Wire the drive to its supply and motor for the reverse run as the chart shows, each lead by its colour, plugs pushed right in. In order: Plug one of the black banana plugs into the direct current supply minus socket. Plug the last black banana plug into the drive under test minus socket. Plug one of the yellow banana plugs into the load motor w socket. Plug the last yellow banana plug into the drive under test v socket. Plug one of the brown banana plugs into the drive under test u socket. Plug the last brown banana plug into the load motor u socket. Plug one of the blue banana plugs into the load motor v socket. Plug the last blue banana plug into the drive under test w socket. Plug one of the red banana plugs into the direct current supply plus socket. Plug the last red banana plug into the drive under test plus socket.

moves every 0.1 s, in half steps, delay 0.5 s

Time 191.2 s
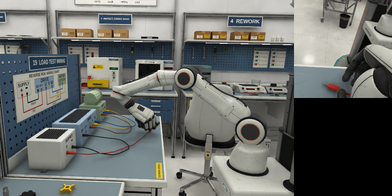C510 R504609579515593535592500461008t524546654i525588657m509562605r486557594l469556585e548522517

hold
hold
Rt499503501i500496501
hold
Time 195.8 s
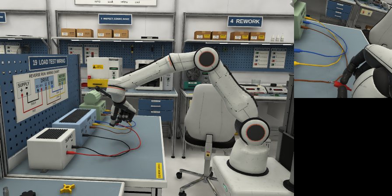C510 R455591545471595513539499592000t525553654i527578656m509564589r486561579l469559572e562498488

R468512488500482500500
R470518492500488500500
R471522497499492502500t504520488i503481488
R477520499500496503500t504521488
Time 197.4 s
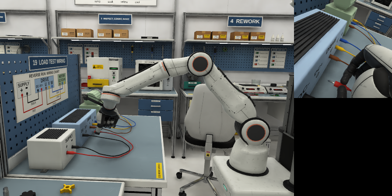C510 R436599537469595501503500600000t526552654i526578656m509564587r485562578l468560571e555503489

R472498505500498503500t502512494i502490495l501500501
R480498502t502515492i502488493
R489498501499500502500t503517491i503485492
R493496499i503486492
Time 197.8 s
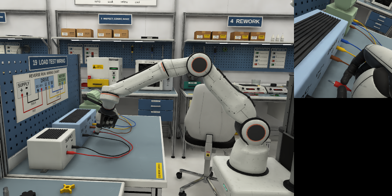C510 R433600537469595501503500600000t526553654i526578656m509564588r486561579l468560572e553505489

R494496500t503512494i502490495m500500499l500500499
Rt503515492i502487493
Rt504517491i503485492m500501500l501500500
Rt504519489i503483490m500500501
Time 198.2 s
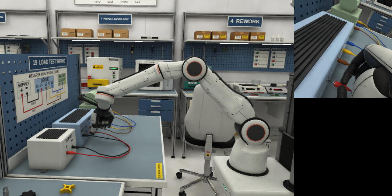C510 R428600538469595501503500600000t525553654i526578656m509564588r486561579l469560572e550508490

Rt505521488i504481488
Rt503522487i500478485
Rt503524487i500476484
Rt505522489i504480489
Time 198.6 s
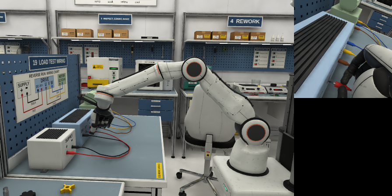C510 R428600538468595501503500600000t525553654i527578656m509564588r486561579l468560571e549509490

R507500501t505519490i504483491
R514498502t504515492i502487493m500501499r500501499l500500499
R520498501t504512494i502490495
R518498500
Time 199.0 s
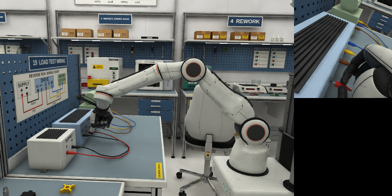C510 R427599537468595501502500600000t525553654i526578657m509564589r486561579l469560572e549509490

R511498499m500499500l501500501
Rm500499501
hold
hold
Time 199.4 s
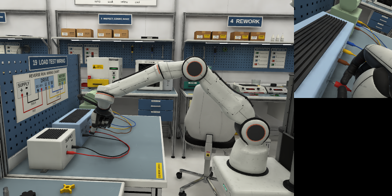C510 R429600538468595501502500600000t525553655i526578657m509565588r486562578l468560571e551507490

R494496498
R486496498
R487496500
R492498501
R494496500
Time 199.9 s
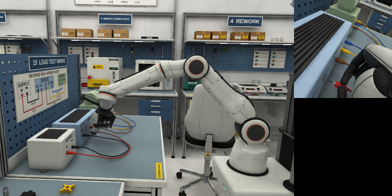C510 R431600538468595501502500600000t526553655i526578657m509564589r486562579l469560572e552506490

R497498500
R499498502r500499500
R500500500
hold
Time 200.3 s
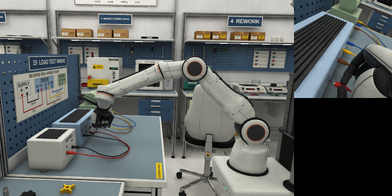C510 R428599537468595501502500600000t526553655i526578657m509564589r486562579l469560572e550508490

hold
R502498501
hold
R496498502
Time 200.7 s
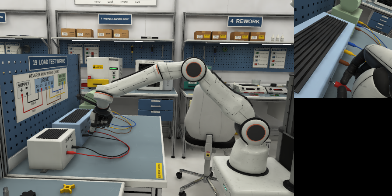C510 R427599537468595501502500600000t525553655i526578657m509564589r486561579l469560572e549509490

R492498501
R492498501t503515493i502488494
R490496499t504517491i503486492
R493498499t504519489i503484490
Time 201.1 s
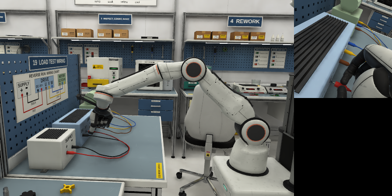C510 R427599537468595501502500600000t526553655i526578657m509564589r486561579l469560572e549509490

R494498500t505522488i504481489
R493496499t504523487i502478486
R491494498t505524486i499476483
R494498498t507524486i503477485
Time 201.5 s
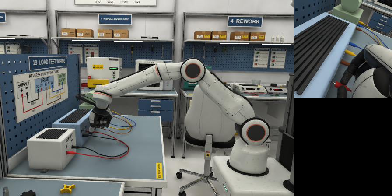C510 R425599538468595501502500600000t525553655i526578657m509564589r486561579l469560572e548510490

R496498499i505478486
R493498499
R491498498
R491498498
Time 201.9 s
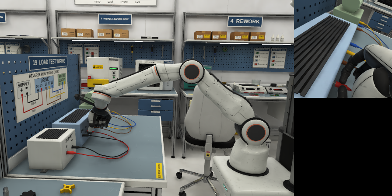C510 R424599538468595501503500600000t523553654i526578658m509564589r486561579l469560572e547511490

R490496499
R489496498
R487498500
R490498499
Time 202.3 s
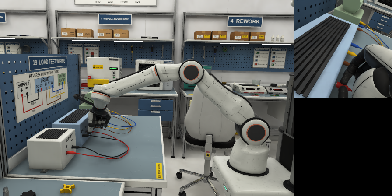C510 R424599537468595501503500600000t523554654i526578657m509564589r486561579l469560572e546512490

hold
hold
R497498500
R502498501
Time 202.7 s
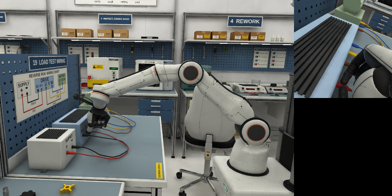C510 R423599537468595501503500600000t523554654i526578657m509564589r486561579l469560572e546513490

R504498501
hold
hold
Rt508521488i504482488m500500499r499501499
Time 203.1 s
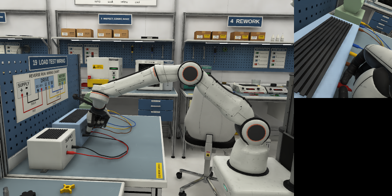C510 R423599537468595501503500600000t523553654i526578657m509564589r486561579l469560572e546513490

Rt507517491i503486492m500501498r499501498l500501499
R499498502t507512493i502490494
Rt507514492i502488493r500500499
Rt507517491i502486492m500500501r500500501l501499501
Rt506520490i503484491
Rt506522488i504482489m500499502
Rt505518491i503485492
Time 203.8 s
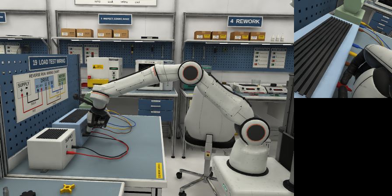C510 R423599538468595500502500600000t524553655i527578657m509565587r485562578l468560571e546512490

Rt501506497i499494496m500500499
Rt500499500i499500500l500500499
R497496500t499498500i497501499
Rt500498500i499502500
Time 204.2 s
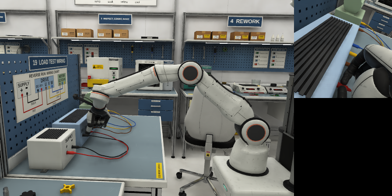C510 R423599538468595500502500600000t526553655i528578657m509565588r485562579l468560572e546512490

Rt500497500i499503500
Rt500494500i499508500m500499504r500499502l501499502
Rt500491500i499509499m500499508r500497505l501498504
Rt499491501i499506499m500499508r500497510l502497509
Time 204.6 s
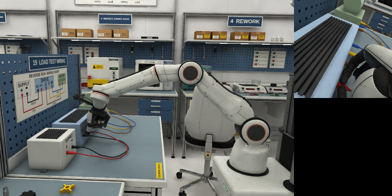C510 R423599538468595501502500600000t525552655i527578657m509565587r485562579l468560571e546513490

Rt499492501m500500508r500498506l501498505
Rm499500508l502497505
Rt499496500m499500503r500500503l501498504
Rm500500503
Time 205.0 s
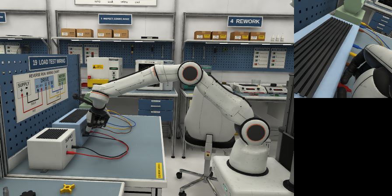C510 R422599538468595501502500600005t525548654i526584657m509564589r485561580l468559572e546513490

Rt499499500m500500503r500500503
Rr500500503l501501502
R504498498t498495500i499504500m500500503
R515480497t497488501i499509500r500499502l500501502
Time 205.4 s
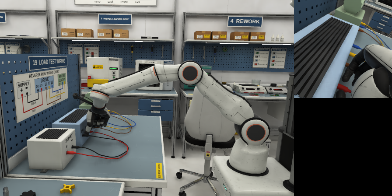C510 R422599538468595500502501600013t525541655i525588656m509563600r486558587l469555579e546513490

R531458498t496482507i498514503m500499502
R557442499t497484515i497516513r500499501
R579442500t498494515i498508512
R585438499500500503500t499500508i499504508
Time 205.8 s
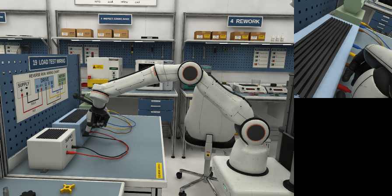C510 R422599538468595500502501600013t525541654i525588656m509563603r486558592l470555583e546512490

R581432498500500503500t498502503i500502504
R578424498500500506500t501501500
R575422499500500506500t501500500
R569428499499502504500t502500499
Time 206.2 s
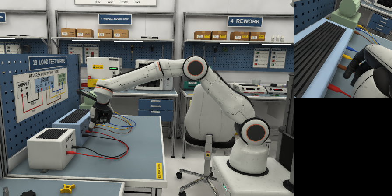C510 R431590537468595501502500600041t520522665i522606666m509562605r486557593l469555584e557501489

R561434500499502504500t501500500
R550446500499500504500
R541456501
R534464500499500502500
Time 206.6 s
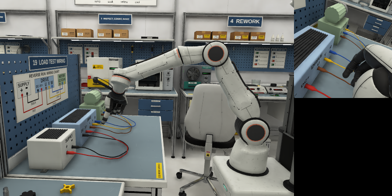C510 R448575537463593501502499600041t520524671i521609672m509562605r486557594l469555585e577489486

R527472499
R516484500
R504494501500500500500
hold
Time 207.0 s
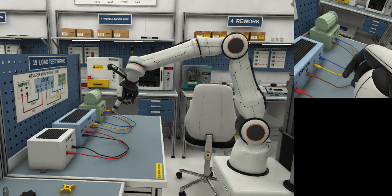C510 R461562537458591501502500600040t521524671i521609672m509562605r486557594l469555585e592484484

hold
hold
hold
hold
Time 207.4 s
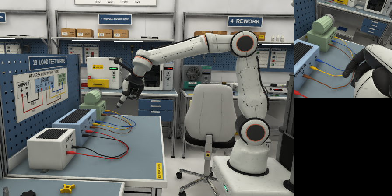C510 R465557537458591501502500600040t521524671i521609672m509562605r486557594l469555585e596483484

hold
hold
hold
hold
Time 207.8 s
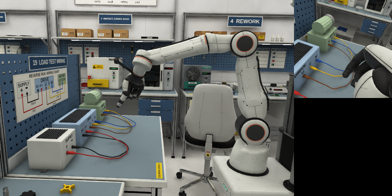C510 R465557537458591501502500600040t521524671i521609672m509562605r486557594l469555585e596483484

hold
hold
hold
hold
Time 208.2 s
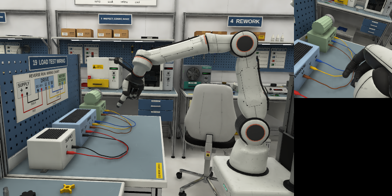C510 R465557537458591501502500600040t521524671i521609672m509562605r486557594l469555585e596483484

done
